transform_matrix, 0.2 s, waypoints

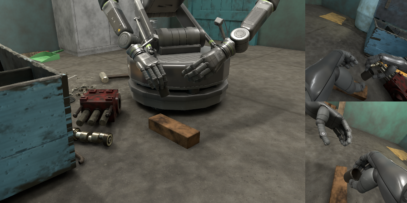R 355 -187 207, 23 34 -91, 95 12 28, 31, tips 15 24 124, 21 70 125, 3 70 125, -12 65 122, -28 67 109. L 389 -93 262, -43 -71 -56, -85 52 -1, 55, tips 15 -12 124, 21 -82 125, 4 -82 125, -12 -83 122, -27 -85 109. Camera 1247 -430 514, -90 21 -38, 24 97 -2
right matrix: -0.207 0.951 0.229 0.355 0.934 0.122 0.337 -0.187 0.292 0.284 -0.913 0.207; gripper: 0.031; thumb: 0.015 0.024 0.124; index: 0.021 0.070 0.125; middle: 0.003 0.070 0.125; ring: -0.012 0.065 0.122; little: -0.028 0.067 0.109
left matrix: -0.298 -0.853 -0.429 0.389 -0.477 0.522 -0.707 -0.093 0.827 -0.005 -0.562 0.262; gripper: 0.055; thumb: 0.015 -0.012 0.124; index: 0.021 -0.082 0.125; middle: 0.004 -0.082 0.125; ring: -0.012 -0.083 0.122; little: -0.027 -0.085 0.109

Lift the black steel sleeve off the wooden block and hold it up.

right matrix: -0.274 0.919 0.284 0.345 0.889 0.129 0.439 -0.197 0.367 0.372 -0.852 0.227; gripper: 0.017; thumb: 0.017 0.045 0.119; index: 0.020 0.057 0.122; middle: 0.004 0.063 0.123
left matrix: -0.298 -0.853 -0.428 0.384 -0.478 0.522 -0.706 -0.120 0.826 -0.005 -0.563 0.258; thumb: 0.015 -0.011 0.124; middle: 0.004 -0.083 0.125; little: -0.027 -0.086 0.109
